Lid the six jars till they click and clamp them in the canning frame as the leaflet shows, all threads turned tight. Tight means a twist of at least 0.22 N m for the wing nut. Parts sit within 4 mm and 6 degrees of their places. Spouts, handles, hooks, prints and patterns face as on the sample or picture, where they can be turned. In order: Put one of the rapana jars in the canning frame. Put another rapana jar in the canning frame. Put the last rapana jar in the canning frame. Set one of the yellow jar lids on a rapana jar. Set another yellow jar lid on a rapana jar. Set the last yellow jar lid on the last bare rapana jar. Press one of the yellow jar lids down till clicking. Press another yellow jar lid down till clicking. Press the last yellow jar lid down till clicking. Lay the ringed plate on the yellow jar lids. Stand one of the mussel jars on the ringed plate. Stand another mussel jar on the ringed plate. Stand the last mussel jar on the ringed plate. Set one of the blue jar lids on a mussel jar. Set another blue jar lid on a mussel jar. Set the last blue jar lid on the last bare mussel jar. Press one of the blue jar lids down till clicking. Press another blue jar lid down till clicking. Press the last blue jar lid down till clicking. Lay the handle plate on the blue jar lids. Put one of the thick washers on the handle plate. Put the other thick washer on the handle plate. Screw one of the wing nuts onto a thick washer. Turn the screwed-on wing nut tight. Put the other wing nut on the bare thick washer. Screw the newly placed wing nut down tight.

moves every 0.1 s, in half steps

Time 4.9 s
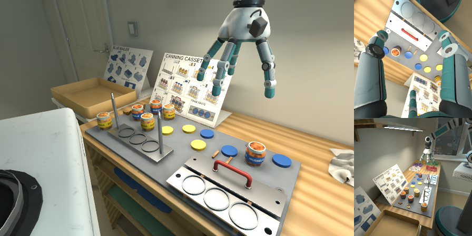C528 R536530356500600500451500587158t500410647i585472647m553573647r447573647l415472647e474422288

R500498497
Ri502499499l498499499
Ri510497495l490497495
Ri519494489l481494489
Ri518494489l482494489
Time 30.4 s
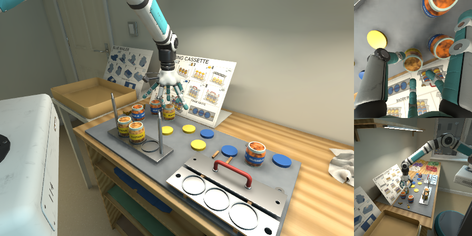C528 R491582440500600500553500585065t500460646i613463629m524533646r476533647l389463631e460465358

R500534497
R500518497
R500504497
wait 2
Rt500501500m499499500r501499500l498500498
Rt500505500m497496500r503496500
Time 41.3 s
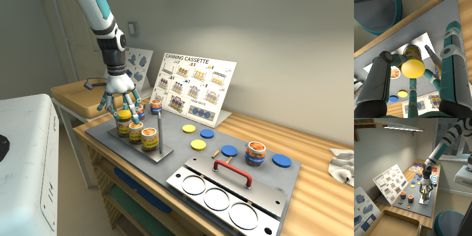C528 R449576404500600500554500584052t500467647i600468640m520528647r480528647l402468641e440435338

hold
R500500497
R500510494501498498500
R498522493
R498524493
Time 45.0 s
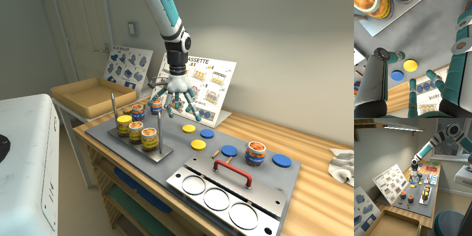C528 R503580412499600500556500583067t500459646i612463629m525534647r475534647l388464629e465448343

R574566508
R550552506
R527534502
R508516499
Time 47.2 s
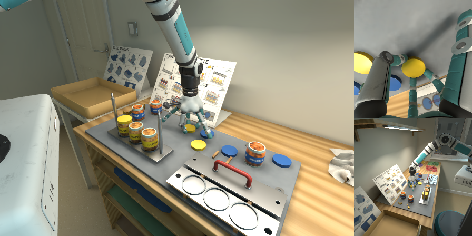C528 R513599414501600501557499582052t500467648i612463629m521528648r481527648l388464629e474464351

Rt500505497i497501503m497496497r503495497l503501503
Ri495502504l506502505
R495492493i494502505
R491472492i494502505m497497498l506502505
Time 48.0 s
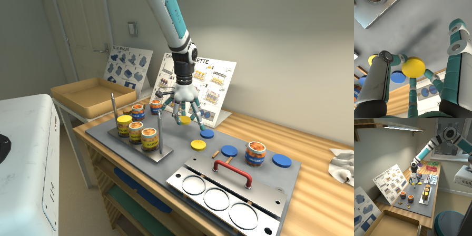C528 R505584410501600500558499582052t500467647i602467637m521528647r480527647l398467639e468451345

R422416468499502502500i495501503r503495498l501500500
R422418465499504502500
R422420465
R419420465499502502500l503501501
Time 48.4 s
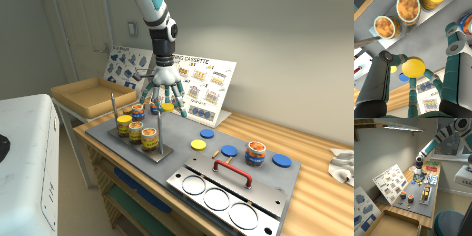C528 R488566403501600500559499580052t500467647i598468640m521528647r480527647l400467639e456435334

R418422464499502502500
R416426463499504502500
R421466467
R431528470
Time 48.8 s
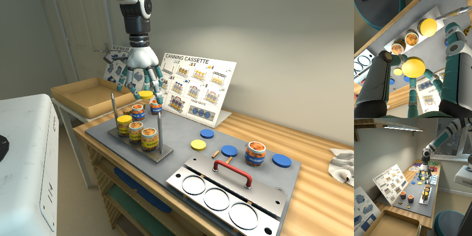C528 R470553396501600500561500579052t500467647i598468640m521528647r480527647l403469640e445426321

R450574478500502500500
R471592488
R485584493
R492560494
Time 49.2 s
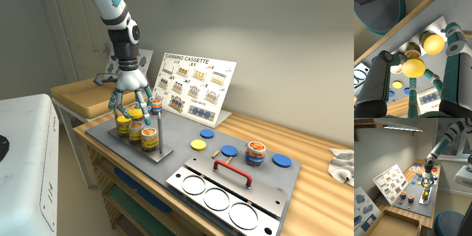C528 R463571393501600500562500579052t500467647i598468640m521528647r480527647l403469640e445430329

R497532495502500501500
hold
R500500497
hold
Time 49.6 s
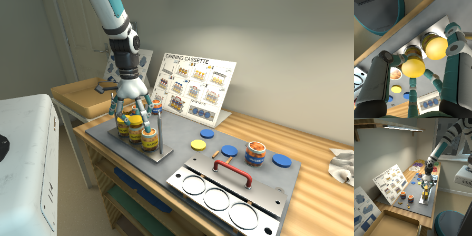C528 R462576392500600500562500579052t500467647i598468640m521528647r480527647l403469640e446432332

hold
R500510497
R500522494
R500526494
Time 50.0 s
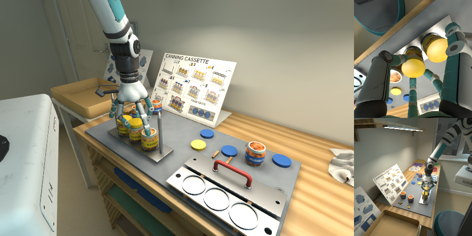C528 R462579392500600500562500579052t500467647i598468640m521528647r480527647l403469640e446433334

R500520497
R500512497
Rm498497499r502494498
hold
hold
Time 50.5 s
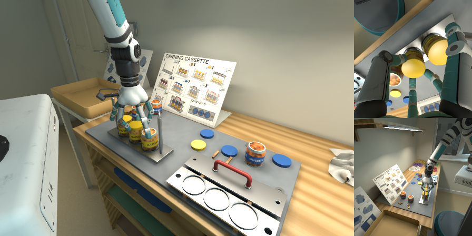C528 R462581392500600500562500579053t500466647i598468640m521529648r480527647l403469640e447435336

Rt500503499m499499500r502498499
Rt500501500m500500501r501500500
Rt500499500m500501500r500501500
Rm500501500
Rt500499500m501501499r499501500
Rt500498500r499501500
Rt500495500i501500499m503504500r497504500l499500499
Rt500494500i508498495m503505500r496506500l492497495
Ri510497493m502503500l488496492
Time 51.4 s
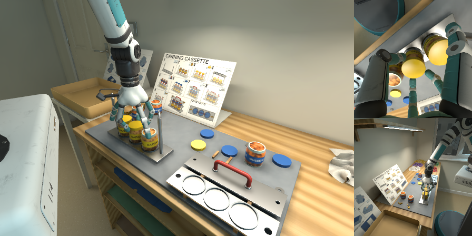C528 R462581392500600500562500579062t500461647i599468639m524532647r477531647l401468639e447435336

Ri509497493
Ri508497493l493498494
Rl495498496
R500486497i505499496l496499497
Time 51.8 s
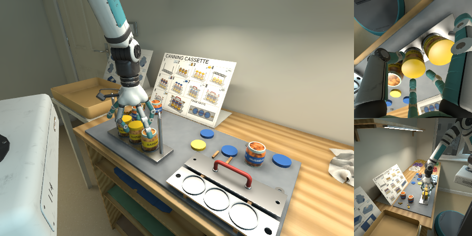C528 R462581392500600500562500579067t500459647i610464631m524533647r475534647l390464631e447435336

R500466497i502500499
R504438498i502500499
R511410496
R526400494
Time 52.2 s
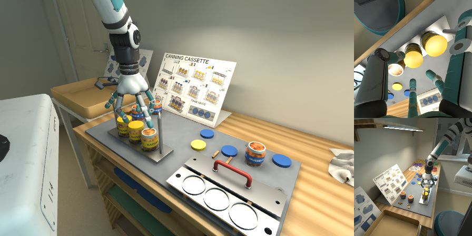C528 R463569392500600500562500579067t500459647i613463629m524533647r475534647l387464630e445429327

R547408491500498500500
R576432488l500500499
R601464486500496500500
R616488484
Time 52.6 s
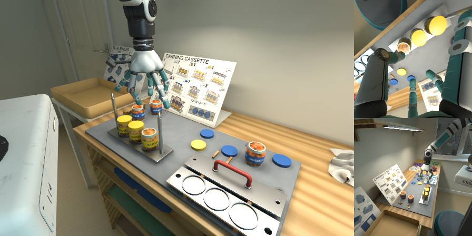C528 R479554390500600501560499580067t500459647i613464629m524533647r475534647l388464630e448425318

R619496483498496499500
R608518484498496499500l500500501
R587560487
R572590490l500500501
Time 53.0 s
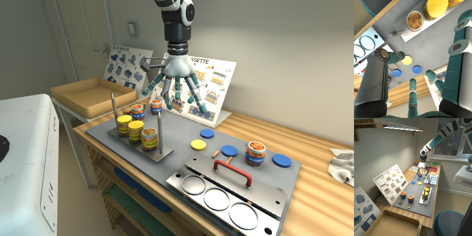C528 R502560387499600500558500581067t500459647i613464629m524533647r475534647l387463629e459430323

R564600489501498498500
R559600490
R553598490500498497500
R542582491l499499499
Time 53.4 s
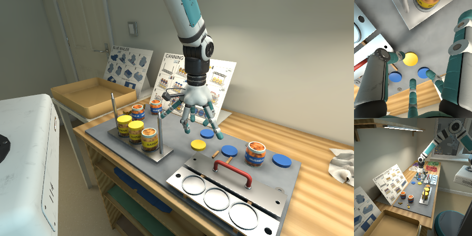C528 R516582386500600500557501582067t500459647i613464629m524533647r475534647l388464630e473443333

R524560494
R511532496
R503512497l499500499
hold
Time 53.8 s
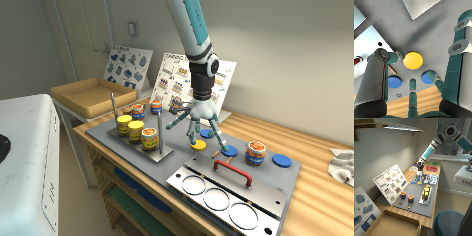C528 R520590385500600500557500582067t500459647i613464629m524533647r475534647l388463629e477449336

hold
hold
hold
R498516499502498501500
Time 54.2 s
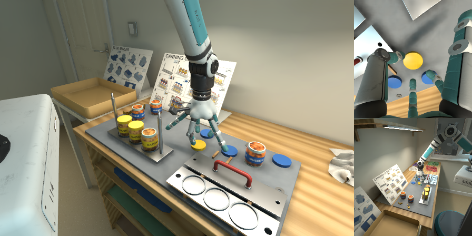C528 R520591385500600500557500582067t500459647i613464629m524533647r475534647l389464631e477449336

R498534499l498499498
R500540497
R500532497
R498516496l499500499
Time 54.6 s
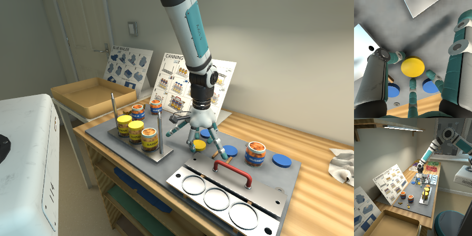C528 R520599385500600500556500583067t500459647i613464629m524533647r475534647l387463629e480454339

hold
R497500497
Rr501499500
Rt500503500m499498500r502498500
Rt500506500m497495500r504495500
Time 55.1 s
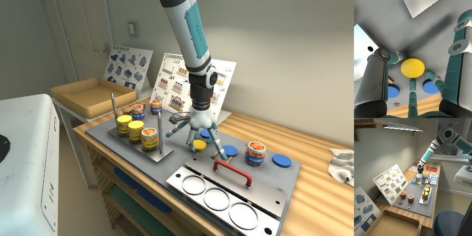C528 R520599385500600500556500583067t500459647i613464629m524533647r475534647l389464631e480454339

Rt500509500m495493500r506492500
Rt500510500m493491500r508490500
Rt500511500m493491500r509489499
Rt500500499m500500499r509488499
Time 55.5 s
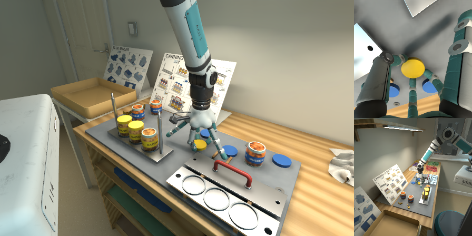C528 R520599386500600501556499583052t500467648i613464629m520528648r479528648l389464631e480454339

Rt500505498i499500501m498496498r502497498l499500499
Rt500506497i496501504m497494497r502497497l502501502
R497500495t500508497i494502505m497495498r502498497l504501503
R497482495t500506498i494502505l504501504
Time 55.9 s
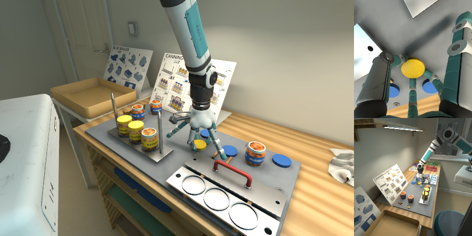C528 R520599385500600500556500583052t500467647i610464632m520528647r479528647l391465633e480454339

R495458496t500506498i495501504m497494498l504501503
R487428497500502500500i494502505l505502504
R474404496
R460394495500504500500l504501503
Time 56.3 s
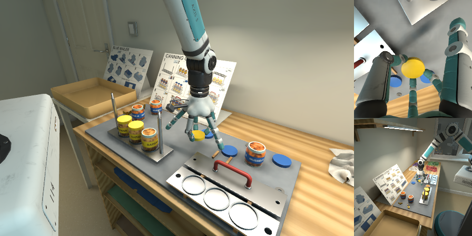C528 R517585385500600500557500582052t500468647i603466637m520528647r479528647l396467637e474444334

R448394493500504500500i499500500m497494498l503501502
R443396493499506502500i501499499
R440398493499506502500
R436404492499506502500i498501501l502500501
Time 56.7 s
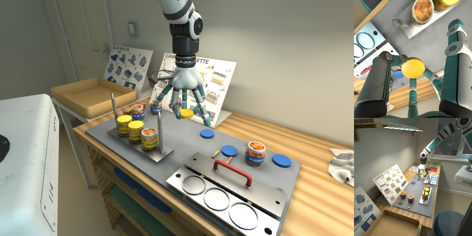C528 R505562384500600500560500580052t500467647i603466638m520528647r479528647l399467639e461430322

R427414490499506502500i498501501
R410442489500508500500
R397480488502510501500i497501502r501497499l502501501
R413532491500508503500
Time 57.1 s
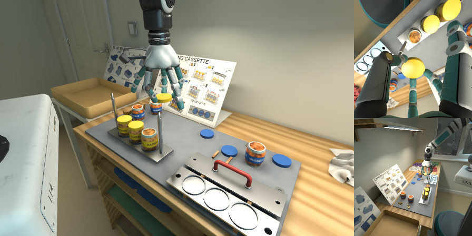C528 R486550382501600501565499576052t500468647i600467639m520528647r479529647l401468640e448423312

R440576493499506502500
R464598496
R480596496
R490574497
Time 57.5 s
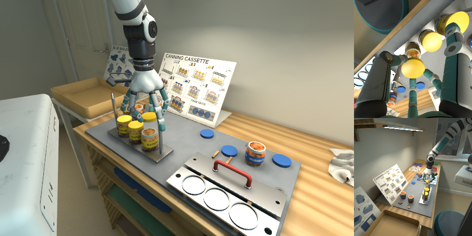C528 R476569381500600499567500574052t500468647i598468641m520528647r479528647l403468641e450427322

R495548496
R498520496
R498504496
hold
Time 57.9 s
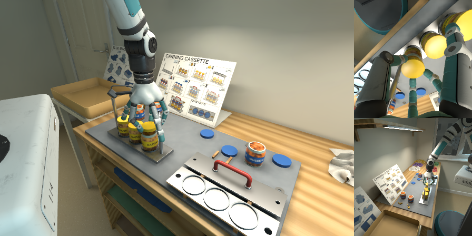C528 R476576381500600500567500574052t500468647i598468641m520528647r479528647l403468641e452430327

hold
R498510496
R497522495500502500500
R497524495
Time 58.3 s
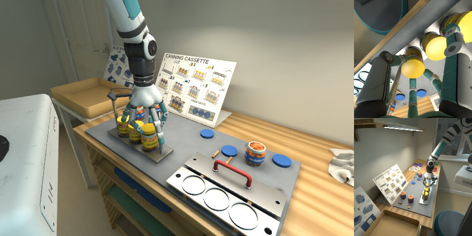C528 R475578381500600500568500574052t500468647i598468641m520528647r479528647l403468641e452431328

R497520497m497493497
R498512499
hold
R500498497m498494498
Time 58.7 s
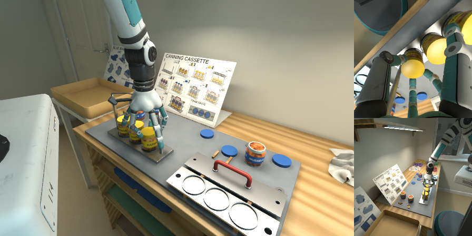C528 R475581381500600500568500573052t500467647i598468641m520527647r479528647l403468641e453432330

hold
Rt500505498m498496499r501498500
Rt500502500m499499500r500499500
Rt500499500m500501500r500501500
hold
Rt500499500m500501500r500501500
Rt500499500m501501500r499501500
Rt500497500m502503500r498503500
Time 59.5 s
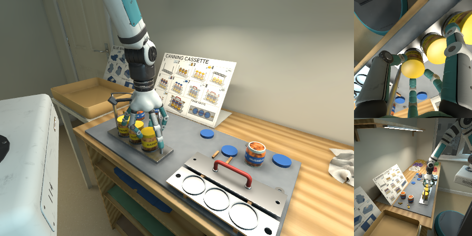C528 R475581381500600500568500573055t500465647i598468641m521529647r478530647l403468641e453432330

Rt500492500i505498497m504506500r496505500l495498497
Rt500493499i510497493r497504499l490497493
Rt500496499i511497492m502503499r499502499l489496492
Ri508498493m500501500l490497492
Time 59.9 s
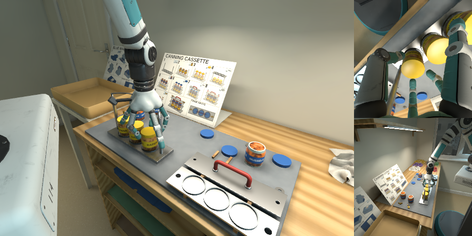C528 R475581381500600500568500573068t500458647i606466635m525534647r475534647l395466636e453432330

Ri506498494l493498494
R500496497
R500482497
R500466497i507498494
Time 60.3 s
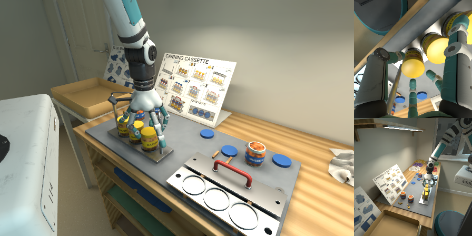C528 R475580381500600500568500573067t500459647i608465634m524534647r475534646l388464630e453432329

R500460497
R500466497i504499496l499500499
R498480499i503499497
hold
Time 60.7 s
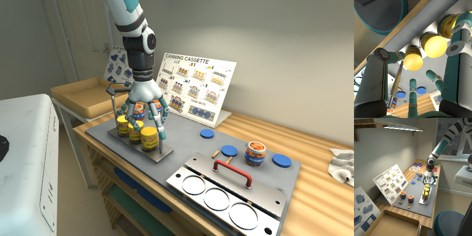C528 R475573381500600500568500573067t500459647i611464631m524534647r475534646l388464629e451429325

Ri502499498
R500498497i503499497
Rt500502500i501499498m499498500r501499500
Rt500505500m497495500r503496500
R501498498502504501500t500508500m495493500r505494500
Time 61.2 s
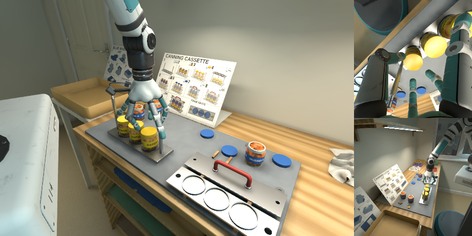C528 R475573381500600500568500573061t500462647i609464632m523531647r477532646l387464629e451429325

R501498498502506501500t500510500m494491500r506492500
R501500498501506498500t500511500m493491500r507491500
R501502498501506498500t500511500i504499496m493490500r507491500
R500502497500506500500t500511500m493490500r507490500
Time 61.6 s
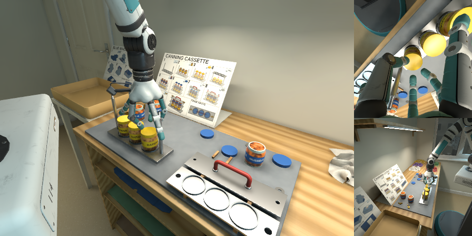C528 R475574381500600501572500570036t500475647i608464633m515521647r484522647l387464629e451429325

R500504497t500511500m493490499r507490500
R500504497500504500500t500505500m496495499r503496500
R501504498t500505500m497496500r503496500
R500504497t500503499m498497499r502497499l500500501
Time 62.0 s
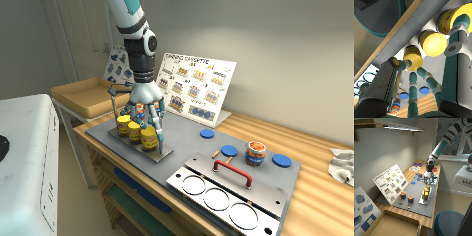C528 R476575381500600500573500568019t500483647i609465633m510514647r489515647l387464629e451429326

Rt500511494i502500498m494492495r506491495l503501503
R500502497t500501500i504499496m499499500r501498500l500499500
R500508497i504499496r500500501
R500514497t500495503i504499497l499499499
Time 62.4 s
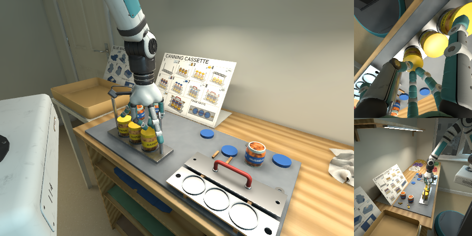C528 R476577381500600500573500568012t500486646i608465634m508511646r491512646l387463629e452430327

R498518499
R498520499i504499496
R500520497i503499497
R498526496
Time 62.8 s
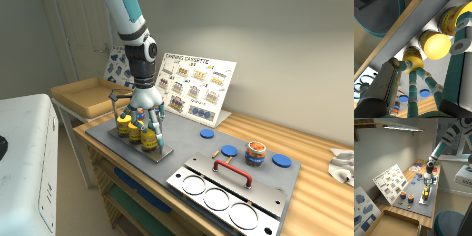C528 R476579381500600501573499568014t500485646i612464630m509511646r491512646l387463629e453431329

R498532496m501501501
R498538496m501502501r500501501
R498540496m500501500r500501500
Rt500504498i498500502m497497498r503497498l502501502
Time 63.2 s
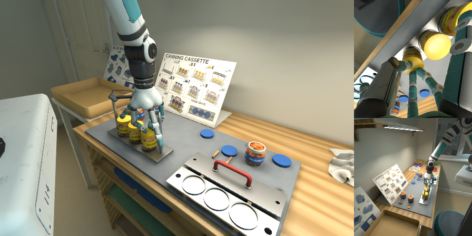C528 R475579381500600501573499568014t500485645i613464629m509512645r491512645l387463629e453432330

Rt500509496i494502505m494492496r506493496l505502504
Rt500516491m491487492r510487492l506502505
R501532498t500518489m491486490r510486490l505502504
R500510494t500507495i500499500m495495496r506495496l501500501
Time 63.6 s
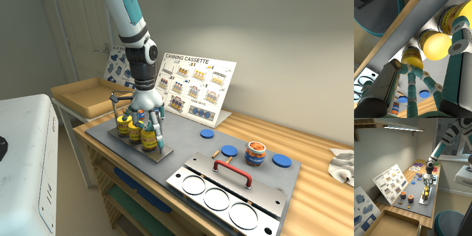C528 R476580382500600501573499568000t500494640i607466634m505504641r493504641l393465634e453433330

R493488496t500495503i504498497m501504503r500505503l497499497
R470474517500492500500t500488507i506498495m505510506r496511506l494498495
R448468540500484500500t500488506m505510505
R437486549500482500500r497507503
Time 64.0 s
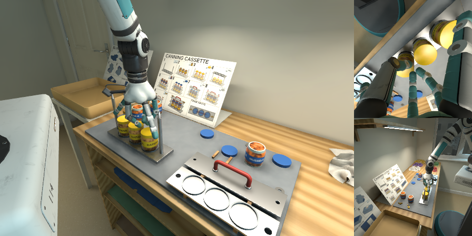C528 R468576388500600500568500573017t500483646i612463630m509513646r490513646l387463629e449431329

R444508544500486500500
R468522525500492500500
R489526507m501501500
R500526497
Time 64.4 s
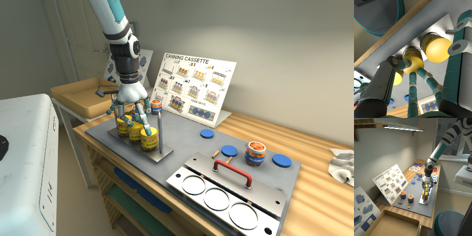C528 R462579393501600500564500577020t500481646i613463629m510515646r489515646l387463629e446434335

R500534497502500501500
R501534498r500501501
Rt500502500m499498500r501499500l501501501
Rt500508496i497501502m496494497r505494497l503501503
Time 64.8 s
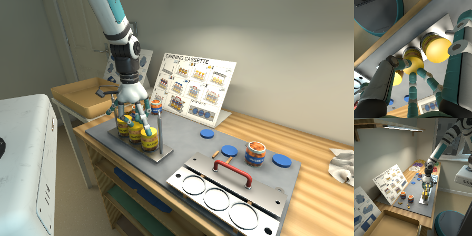C528 R462579393500600500564500577020t500481645i613463629m510515645r489515645l388464630e447434335

Rt500515492i494502505m492489493r508489493l506502505
R503530497t500517491i494502505m491487492r509487492
R504508498t500508496i498501502m497495497r504495497l502501502
R494480495500498500500t500492505i503499498m503506505r498507505l497499497
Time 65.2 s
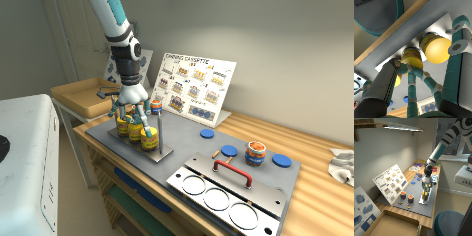C528 R462580393500600500564500577000t500493639i607465634m506506640r493505640l392465633e447435336

R470470517500488500500t500486507i506498495m506511506r495512506l495498495
R447470541500478500500t500487506m506511505r495511505
R439492547500476500500r496507503l498499498
R447512541500480500500
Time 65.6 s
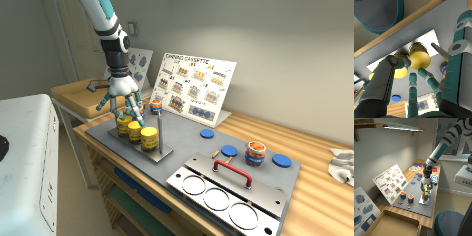C528 R451577402500600500552500586025t500479646i613463629m512516646r488516646l392465633e442435337

R471522522502488501500t500499501
R492524506502496501500l496499496
R500526497
R500534497
